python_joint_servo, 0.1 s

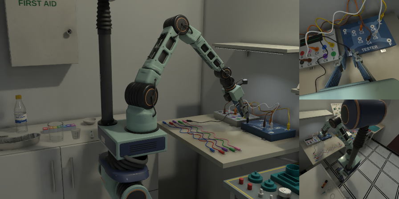R joints -25 34 -20 104 20 12 -6, 665 79 94, 55 -1 -84, -1 -100 0, 20. Torso joints 373. Base. Camera -482 -1178 555, 41 88 -23, 91 -42 0
arm.servo_j([-0.434, 0.589, -0.342, 1.816, 0.341, 0.203, -0.101])
arm.gripper.move(0.020)
torso.move(0.373)
base.move(0.000, 0.000, 0.000)

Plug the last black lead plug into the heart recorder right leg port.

arm.servo_j([-0.512, 0.505, -0.433, 1.818, 0.334, 0.338, -0.072])
